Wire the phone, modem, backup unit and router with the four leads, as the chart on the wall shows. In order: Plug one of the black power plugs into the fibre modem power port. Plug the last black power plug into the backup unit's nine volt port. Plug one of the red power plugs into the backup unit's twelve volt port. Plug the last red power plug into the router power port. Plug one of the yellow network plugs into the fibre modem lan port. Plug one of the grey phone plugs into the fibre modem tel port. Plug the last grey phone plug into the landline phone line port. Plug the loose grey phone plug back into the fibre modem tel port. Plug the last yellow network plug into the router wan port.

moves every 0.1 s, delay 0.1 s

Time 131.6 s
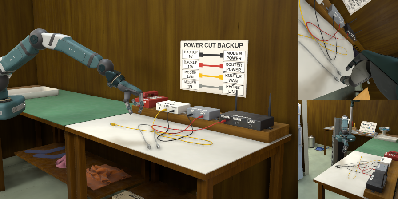C510 R487581610509594467600492504012t515527625i515566626m506543574e374506651

R519508457499505499500
R512512474
R506514487
R502510496
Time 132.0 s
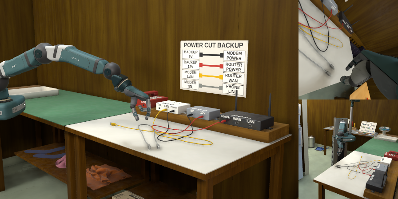C510 R492585598508594466600492500012t515527625i515566626m506543574e379519645

hold
hold
hold
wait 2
R502506500501501499500
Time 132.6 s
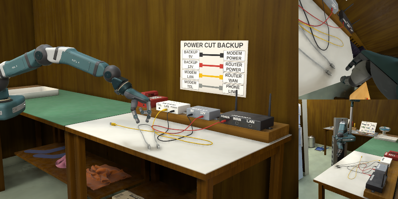C510 R492586597508594466600491500012t515527625i515566626m506543574e379520645

R504512499502502498500
R506519499502503498500
R507523499502503497500
R508526499502503496500
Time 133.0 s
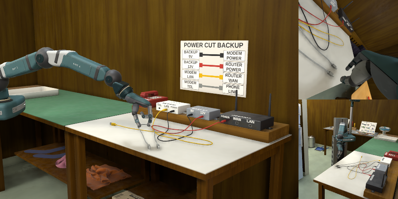C510 R495593597510594468599488496012t515527625i515566626m506543574e381525644

R509529498503503496500
R509530498502503496500
R507530498502503497500
R504526499501502498500
